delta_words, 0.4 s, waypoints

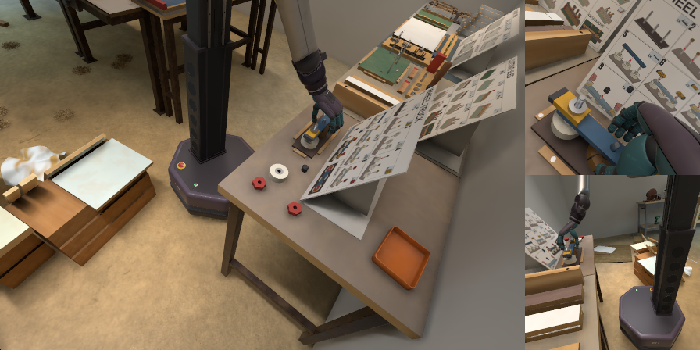R 304 535 673, 7 99 10, 91 -2 -41, 46, tips 15 16 125, 21 78 125, 4 77 125, -12 78 122, -28 80 110. Base. Camera 1412, 13 78 61, 99 -17 0

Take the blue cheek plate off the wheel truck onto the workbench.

R right 0 close 33t500512500i500488500m500489500r500488500l500488500 B500500500
